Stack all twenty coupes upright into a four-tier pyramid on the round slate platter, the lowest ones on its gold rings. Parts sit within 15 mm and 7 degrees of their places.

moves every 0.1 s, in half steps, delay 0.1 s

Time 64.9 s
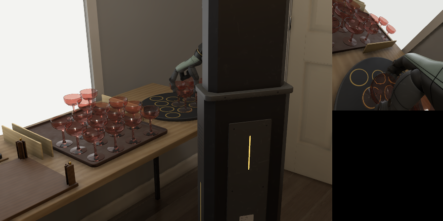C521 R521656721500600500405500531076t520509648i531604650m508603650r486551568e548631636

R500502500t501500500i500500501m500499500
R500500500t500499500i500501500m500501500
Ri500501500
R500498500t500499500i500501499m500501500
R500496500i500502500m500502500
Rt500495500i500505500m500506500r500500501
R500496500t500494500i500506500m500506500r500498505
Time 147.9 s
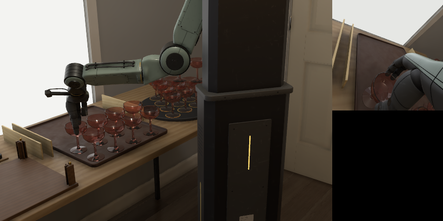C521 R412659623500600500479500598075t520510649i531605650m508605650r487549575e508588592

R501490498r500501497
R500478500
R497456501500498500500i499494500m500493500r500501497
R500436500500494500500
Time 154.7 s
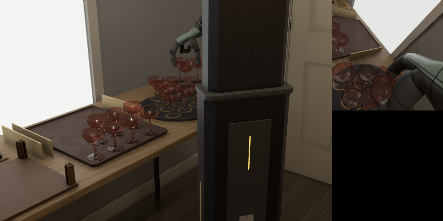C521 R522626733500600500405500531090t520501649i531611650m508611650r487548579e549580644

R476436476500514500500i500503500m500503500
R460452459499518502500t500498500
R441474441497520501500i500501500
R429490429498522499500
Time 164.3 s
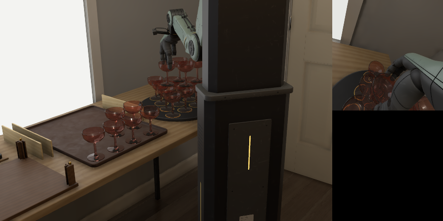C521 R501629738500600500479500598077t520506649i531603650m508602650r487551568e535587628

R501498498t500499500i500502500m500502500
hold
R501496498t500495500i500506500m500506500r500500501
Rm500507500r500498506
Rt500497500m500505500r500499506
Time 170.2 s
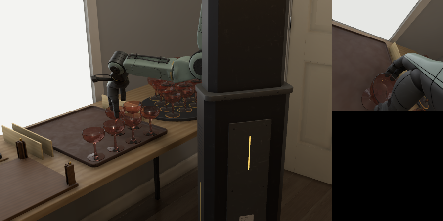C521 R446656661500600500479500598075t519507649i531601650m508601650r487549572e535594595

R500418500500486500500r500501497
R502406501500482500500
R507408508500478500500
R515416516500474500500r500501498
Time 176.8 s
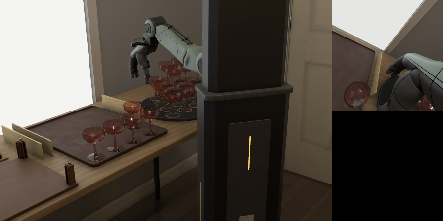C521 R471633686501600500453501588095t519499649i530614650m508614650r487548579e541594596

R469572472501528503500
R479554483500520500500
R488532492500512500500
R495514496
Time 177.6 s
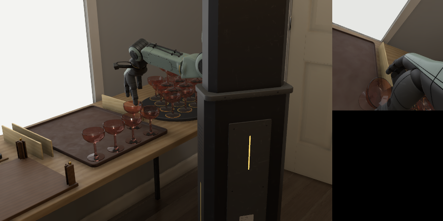C521 R463651679500600500474500596095t519499649i530614650m508614650r487548579e540594595

R501532498t500502500m500499500
R501534498500502500500t501507501i500497500m500497500r500501498
R500524500t500502500i500498500r500500501
R500514500t500504500i500496500m500495500r500500501
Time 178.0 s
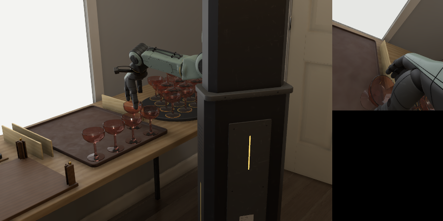C521 R463656679500600500474500597092t519501649i530612650m508612650r487548579e540594595

R500508500i500496500m500495500
Rt500503500i500496500m500495500
R500502500t500503500i500496500m500495500
Rt500503500i500496500m500495500
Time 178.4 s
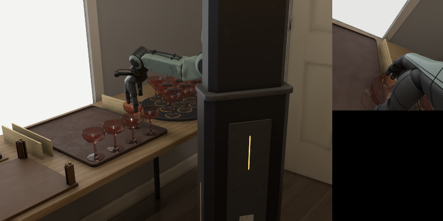C521 R463658679500600500474500597083t519505649i530608650m508607650r487548580e540594595

R500502500t500503500i500496500m500495500
Rt500498500i500495500m499500500
R500502500t500502500i500499500m500499500
Rt500508500i500498500m500497499r500500497
Rt501514500i500497500m500494499r500500496
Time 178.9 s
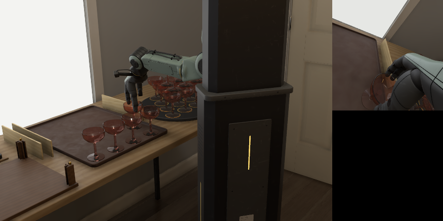C521 R463658679500600500474500597079t519505649i530603650m508604650r487548580e540594595

Ri500496500
Rt501513500i500493500m500492500r500500496
Rm500492499
R500490500r500500497
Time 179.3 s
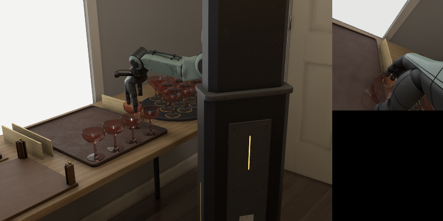C521 R463659679500600500474500597076t520508649i531603650m508603650r487548576e540594595

R500478500t500513500r500500497
R500458500500502500500
R502440501500504500500r500501497
R502422505500506500500
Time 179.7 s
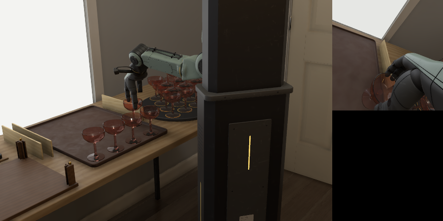C521 R463652679500600500475500597075t520508649i531603650m508602650r487548572e540594595

R506410511500510500500r500501497
R510408525498512499500
R513414537498514499500
R519420553500516500500r500502499
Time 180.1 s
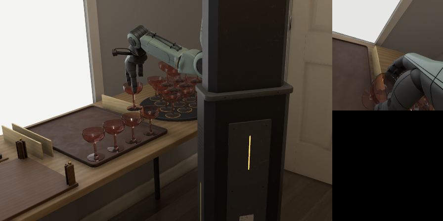C521 R464635682500600500482500598075t520508649i531603650m508602650r487550569e538594597

R525424565500514500500
R528428568499514497500
R529428571501516498500
R528428573500516500500
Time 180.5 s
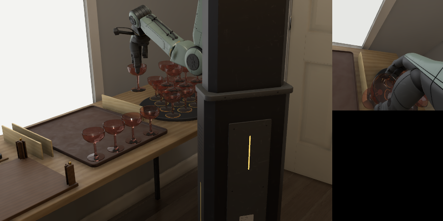C521 R469618695500600500493500600075t520508649i531603650m508602650r487551568e531592606

R529430571500514500500
R529430571501514498500
R529432571501514498500
R529440574501514498500
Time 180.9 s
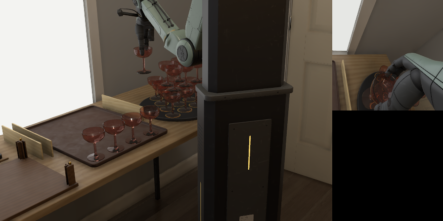C521 R476601713500600500506500600075t520508649i531603650m508602650r487551568e522586624

R531452579500516500500
R533464584500516500500
R536476588501514498500
R538488593503514499500
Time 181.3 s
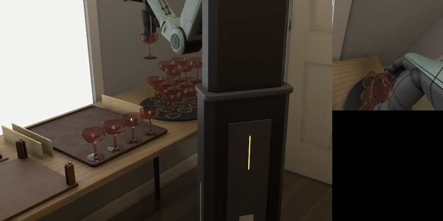C521 R483592731500600499517501599075t520508649i531603650m508602650r487551568e519578639

R538498593502516501500
R535512585502516501500
R530524576503514499500
R524542558503514499500
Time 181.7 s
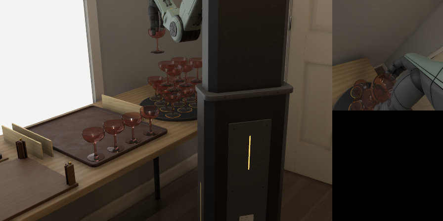C521 R490592749500600499527502596075t520508649i531603650m508602650r487552568e519572649

R514560540503514499500
R506580520503514499500
R501590507504514502500
R498584499504512502500
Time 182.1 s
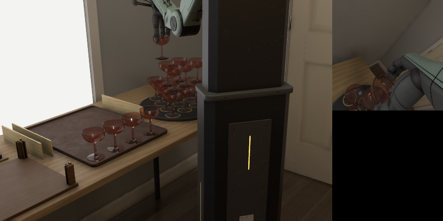C521 R495604759500600499538501593075t520508649i531603650m508602650r487552568e519569653

R497570496503510499500
R497548496
R499528497500504500500
R501512498
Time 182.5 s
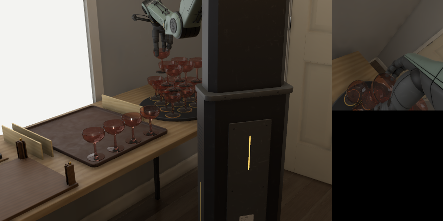C521 R494620759500600500544500590075t520508649i531603650m508602650r487552568e519570651

hold
hold
hold
R500514500
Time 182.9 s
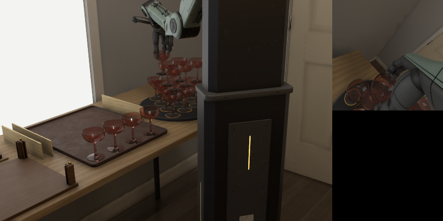C521 R494621759500600500545500589075t520508649i531603650m508602650r487552568e519570651

R499530502
R500532500502500501500
R500524500
R501518498
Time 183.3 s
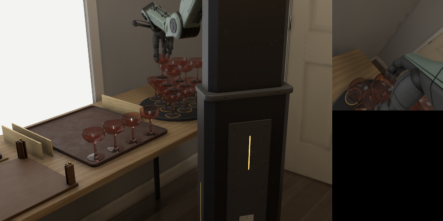C521 R494626759500600500545500589075t520508649i531603650m508602650r487552568e519570651

R500510500
R500504500
hold
hold
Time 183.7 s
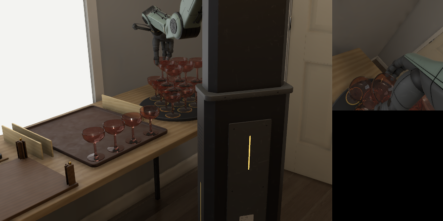C521 R494629759500600500545500589075t520508649i531603650m508602650r487552568e519571651

R500502500t500507500i499497500m500497500
Rt499500500i500499500m500499500
R501500498t500499500i500501500m500501500
hold
R500498500t501500500i500502500m500501500
Rt500499500m500501500
R499496497t500495500i500506500m500506500r500500501
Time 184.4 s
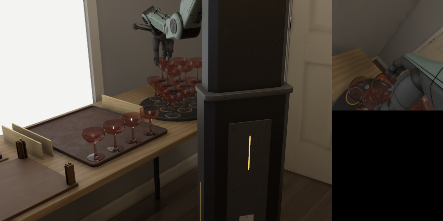C521 R494629759500600500545500589079t520506649i531604650m508604650r487552568e519571651

R499496497t500494500i500506500m500508500r500498505
Rt500496500m500506500r500499506
Rt500499500m500502500r500499506
Rt500501500r500499506
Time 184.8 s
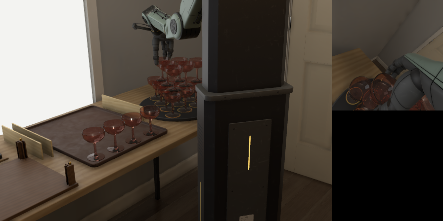C521 R494629759500600500545500589091t520501649i531610650m508611650r487550573e519571650

Rr500499505
R500496500r500499504
R500486500
R500472500
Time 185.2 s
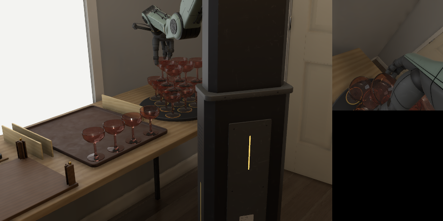C521 R494629759500600500545500589090t520501649i531610650m508611650r487549578e519571650

R498450495498498499500r500500501
R494434489498494499500t500498500i500503500m500502500
R488436470500492500500t500497500m500503500
R480450449500490500500
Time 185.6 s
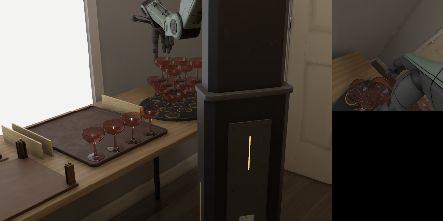C521 R493616757500600500543500590092t520501649i531612650m508612650r487549580e519572648

R471470426498488499500
R463488410498488499500
R459498403498488499500
R457502403498488499500
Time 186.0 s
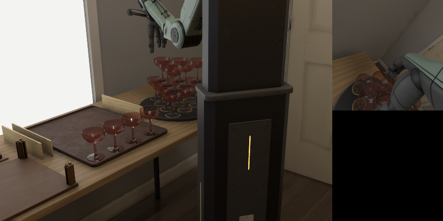C521 R488611742500600501536500593096t520498649i531613650m508614650r487549580e520578639

R458506401498488499500
R460508402497486501500
R460510402497486501500
R459514403498488499500
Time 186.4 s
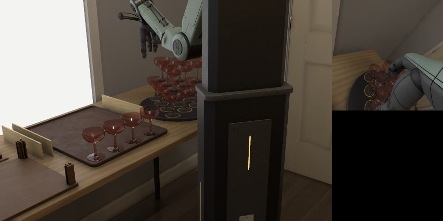C521 R479611721500600501527499596096t520498649i531613650m508614650r487549580e521586625

R461520404498488499500
R460526406497488501500
R460532406497488501500
R460534406498488499500
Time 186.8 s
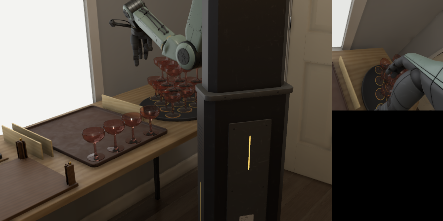C521 R470615700500600500518500598096t520498649i531613650m508614650r487549580e525590612

R460532406500488500500
R462532407499486502500
R462534407497486501500
R461532409497488501500
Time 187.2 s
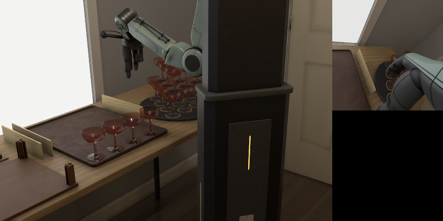C521 R462622679500600501508499600096t520498649i531613650m508614650r487549580e530593601

R461532409497488501500
R462534407498488499500
R462534407498488499500
R462532407497486501500
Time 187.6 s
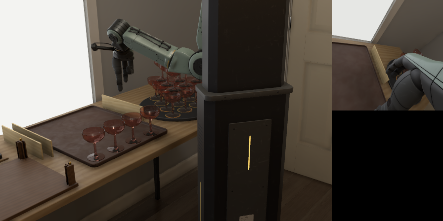C521 R453629658500600501499499600096t520498649i531613650m508614650r487549580e534594595

R459532408497486501500
R461532409497488501500
R461532409499488502500
R460532406499488502500
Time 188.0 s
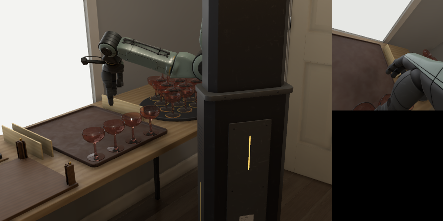C521 R445636638500600501489499599096t520498649i531613650m508614650r487549580e536594592

R460532406497488501500
R462532411497488501500
R466534422497488501500
R474536437498488499500
